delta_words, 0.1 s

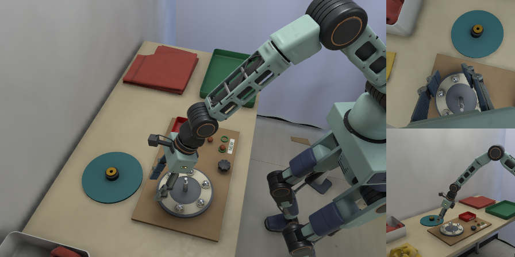R -66 798 477, -41 90 -11, -26 0 97, 62. Base. Camera 900, 4 75 66, 100 -5 0

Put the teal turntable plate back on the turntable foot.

R left 43 down 3 away 24 cw 3 B500500500
